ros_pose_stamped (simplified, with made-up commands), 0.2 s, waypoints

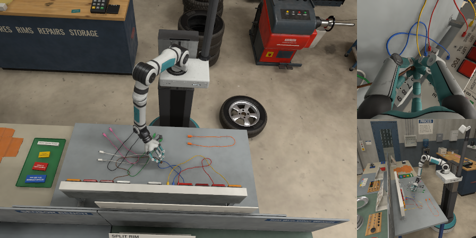R 587 -79 943, 59 54 -60, 76 -11 64, 5, tips 0 -16 145, 7 -6 140, 4 4 139, -5 8 141, -15 3 143. Base. Camera 1206 4 2393, -55 1 -84, -3 100 4
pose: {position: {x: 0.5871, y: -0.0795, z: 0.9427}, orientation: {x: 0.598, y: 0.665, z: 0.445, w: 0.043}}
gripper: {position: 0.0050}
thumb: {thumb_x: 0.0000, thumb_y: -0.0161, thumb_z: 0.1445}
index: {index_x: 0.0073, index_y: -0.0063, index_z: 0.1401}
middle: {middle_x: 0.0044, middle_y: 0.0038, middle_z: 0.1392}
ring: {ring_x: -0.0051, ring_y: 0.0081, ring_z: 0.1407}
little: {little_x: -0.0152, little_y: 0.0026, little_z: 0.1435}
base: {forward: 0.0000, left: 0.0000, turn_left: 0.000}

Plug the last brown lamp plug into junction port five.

pose: {position: {x: 0.6022, y: -0.0825, z: 0.9429}, orientation: {x: 0.648, y: 0.611, z: 0.447, w: 0.083}}
gripper: {position: 0.0019}
thumb: {thumb_x: 0.0000, thumb_y: 0.0049, thumb_z: 0.1295}
index: {index_x: -0.0117, index_y: 0.0037, index_z: 0.1241}
middle: {middle_x: -0.0076, middle_y: -0.0102, middle_z: 0.1242}
ring: {ring_x: 0.0069, ring_y: -0.0099, ring_z: 0.1237}
little: {little_x: 0.0168, little_y: -0.0024, little_z: 0.1215}
base: {forward: -0.0001, left: 0.0000, turn_left: 0.000}
